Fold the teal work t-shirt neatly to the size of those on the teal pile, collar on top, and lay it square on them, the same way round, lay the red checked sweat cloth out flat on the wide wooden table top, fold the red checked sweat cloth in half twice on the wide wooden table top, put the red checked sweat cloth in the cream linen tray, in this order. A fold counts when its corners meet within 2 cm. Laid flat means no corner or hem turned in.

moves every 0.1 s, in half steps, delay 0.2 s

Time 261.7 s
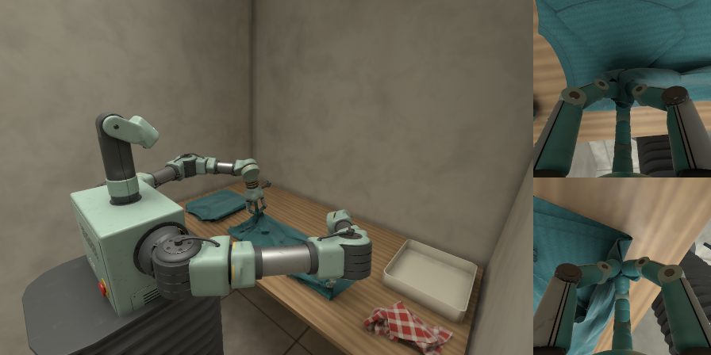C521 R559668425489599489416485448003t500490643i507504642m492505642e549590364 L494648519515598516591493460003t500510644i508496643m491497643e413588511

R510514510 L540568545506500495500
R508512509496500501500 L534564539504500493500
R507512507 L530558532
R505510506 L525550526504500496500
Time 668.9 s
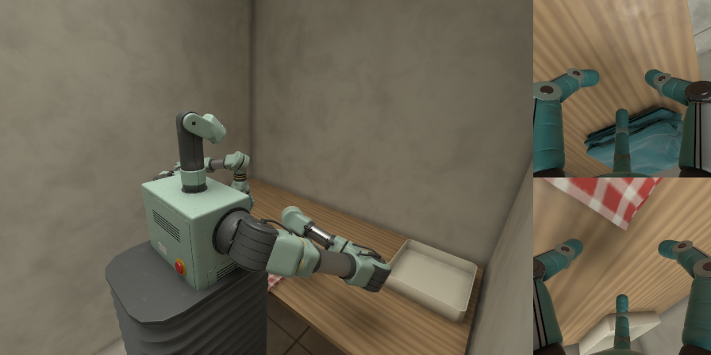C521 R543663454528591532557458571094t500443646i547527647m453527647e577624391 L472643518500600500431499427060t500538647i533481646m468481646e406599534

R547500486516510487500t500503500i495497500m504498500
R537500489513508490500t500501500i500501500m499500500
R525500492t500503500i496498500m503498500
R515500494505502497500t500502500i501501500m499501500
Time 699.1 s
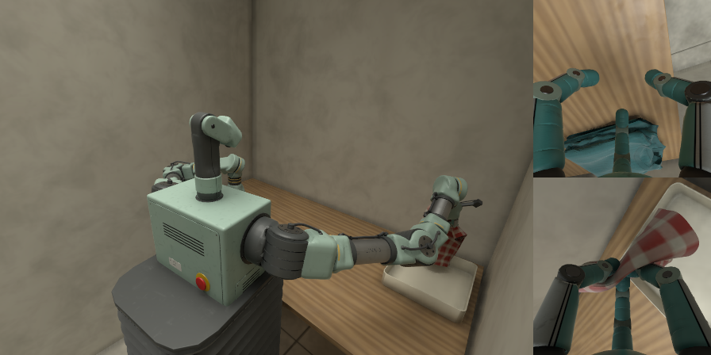C521 R676622459545576547447565445002t500489646i505505643m493505644e600601387 L468643507499600500443499418060t500538647i533481646m468481646e399599513

hold
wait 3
R503496503
R508498509501500499500
R512500516503500497500
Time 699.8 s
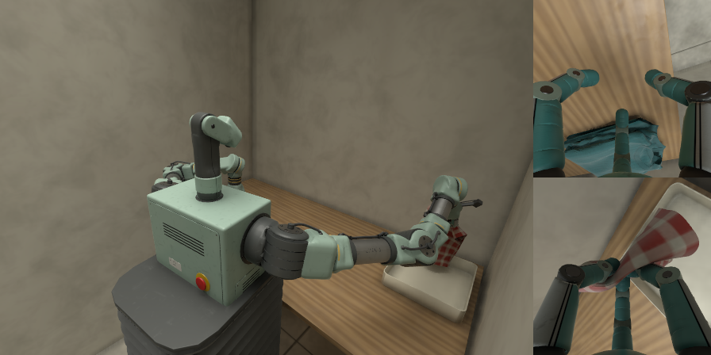C521 R676622459545576547447565445002t500489646i505505643m493505644e600601387 L468643506499600500443499418060t500538647i533481646m468481646e399599513

R515502519504500496500
R516504518506500495500
R516504515506500495500
R511510512
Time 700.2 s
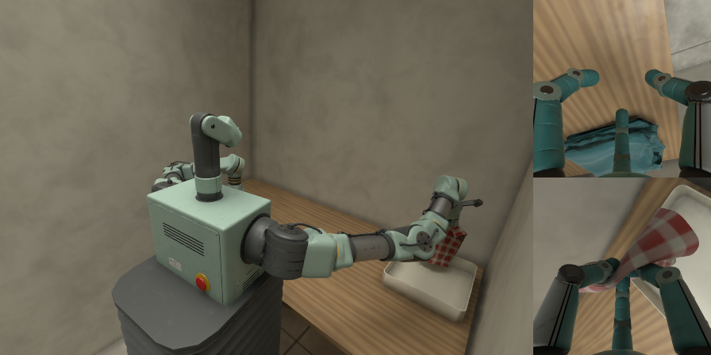C521 R678622461545575548448566445002t500489646i505505643m493505644e600600390 L468643507499600500443500418060t500538647i533481646m468481646e399599513

R508510509504500496500
R504510504504500496500
R501510501504500496500
R497510497
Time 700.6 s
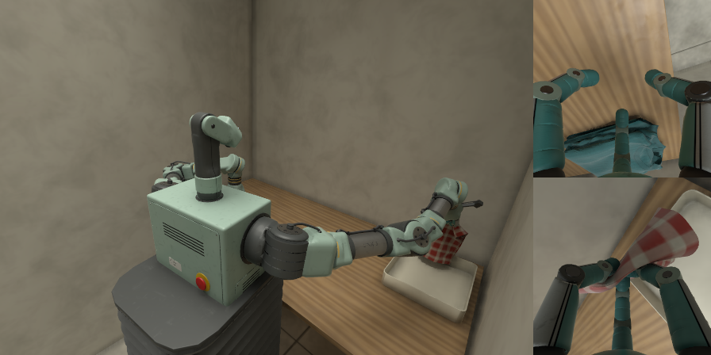C521 R681624464547573550450568447002t500489646i505505643m493505644e599598393 L468643506499600500443499418060t500538647i533481646m468481646e399599513

R495510494
R489512491
R486516488
R485522484
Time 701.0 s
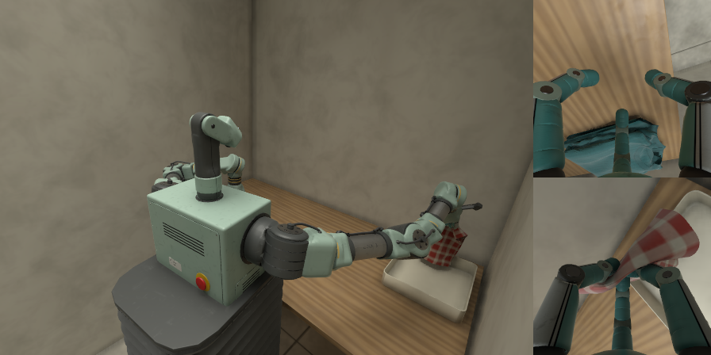C521 R682626465548571551451570448002t500489646i505505643m493505644e599601392 L468643506499600500443500418060t500538647i533481646m468481646e399599513

R482524481
R480524478499500501500
R477520478
R476518476
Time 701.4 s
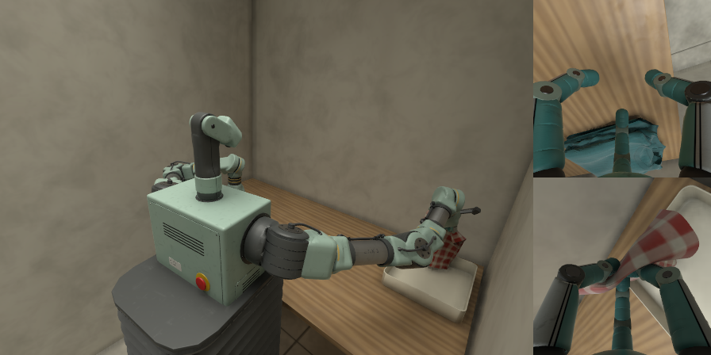C521 R680630463548571551451570448002t500489646i505505643m493505644e599605388 L468643507499600500443499418060t500538647i533481646m468481646e399599513

R476518476499500501500
R476518473
R476518476
R477518475
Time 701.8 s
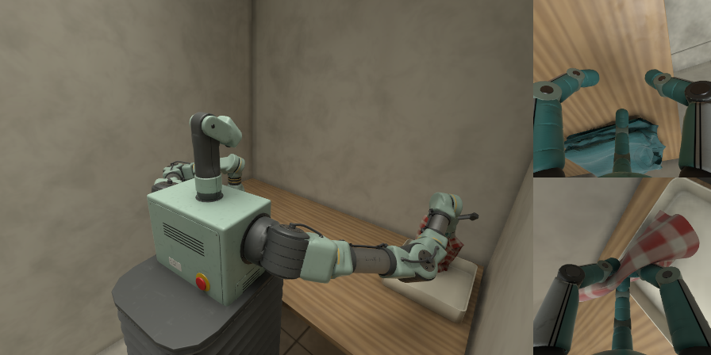C521 R676634459548572550450569448002t500489646i505505643m493505644e600611382 L468643507499600500443499418060t500538647i533481646m468481646e399599513

R477520478499500501500
R480518478
R481516482
R484514485
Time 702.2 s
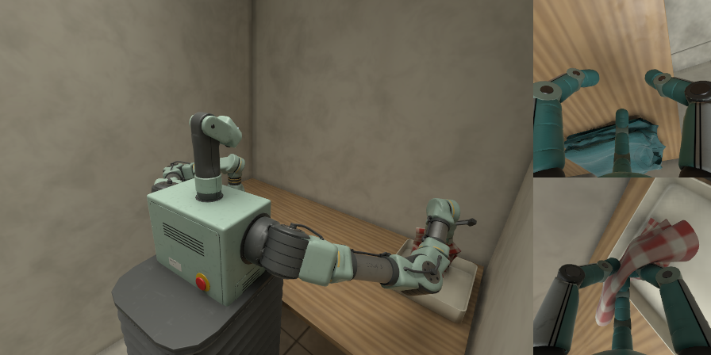C521 R673637455548573550450569447002t500489646i505505643m493505644e600615375 L468643506499600500443499418060t500538647i533481646m468481646e399599513

R486510488
R490504493
hold
hold
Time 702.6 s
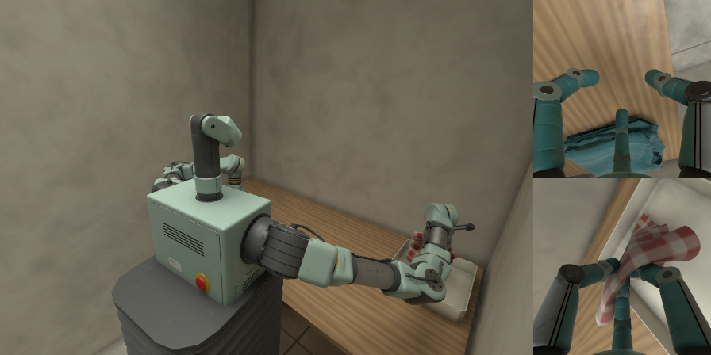C521 R670641453547573549450568447002t500489646i505505643m493505644e599617371 L468643506499600500443499418060t500538647i533481646m468481646e399599513

hold
hold
hold
R499496499
hold
R499496499
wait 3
R499488499
R497478500501502499500
R499466501504502496500
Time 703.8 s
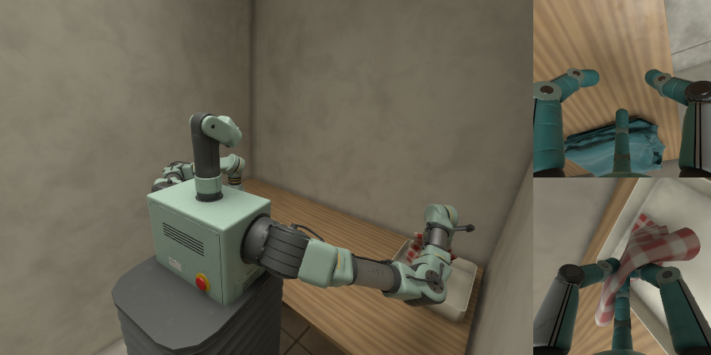C521 R670641452547573549450568447002t500489646i505505643m493505644e599617371 L468643506499600500443499418060t500538647i533481646m468481646e399599513

R499456501506502495500
R503446503507502493500
R504438504507504490500
R505434509509504489500
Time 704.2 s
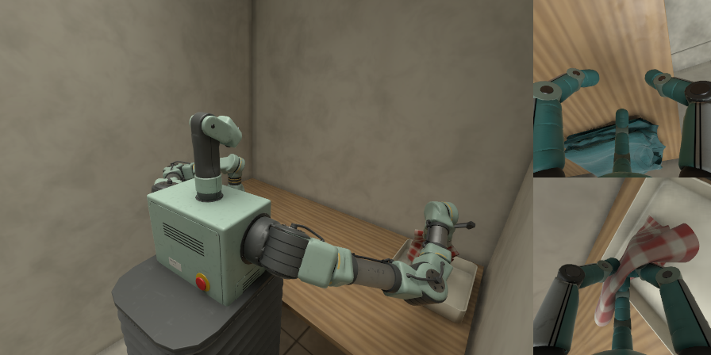C521 R670637453549571550450570449002t500489646i505505643m493505644e600616370 L468643506499600500443499418060t500538647i533481646m468481646e399599513

R505432512509506489500
R508434514510506491500
R509436516512506489500
R512442519510504488500
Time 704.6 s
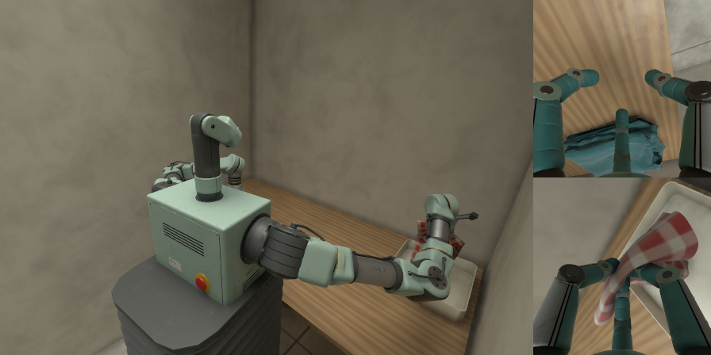C521 R672627454554566552453575453002t500489646i505505643m493505644e600613371 L468643506499600500443500418060t500538647i533481646m468481646e399599513

R515446519510504488500
R516452523510504488500
R519456526510506488500
R520462528510506488500
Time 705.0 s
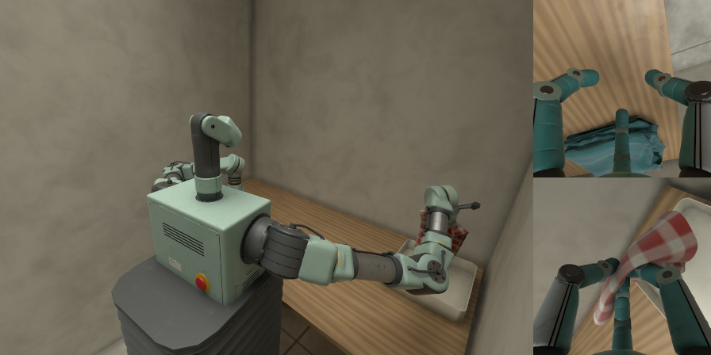C521 R674617457559560554457580459002t500489646i505505643m493505644e601611374 L468643506499600500443499418060t500538647i533481646m468481646e399599513

R523466528510506488500
R524470532510504488500
R527474532510504488500
R528478537510504488500
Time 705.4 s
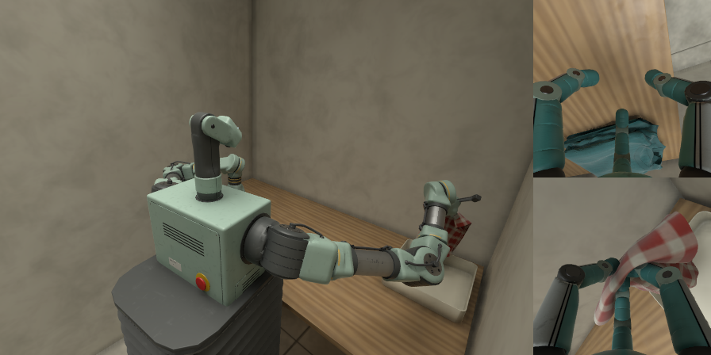C521 R678611462565552555461585465002t500489646i505505643m493505644e601609379 L468643507499600500443499418060t500538647i533481646m468481646e399599513

R529484538510506488500
R532488541510506488500
R532492541510506488500
R534496543510506491500
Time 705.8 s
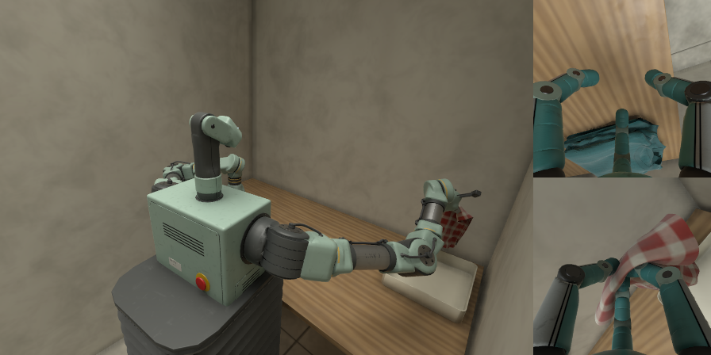C521 R684607468569545557466589471002t500489646i505505643m493505644e600607386 L468643506499600500443500418060t500538647i533481646m468481646e399599513

R532500541510504491500
R531502537507504490500
R526504531506504492500
R517504525505504493500
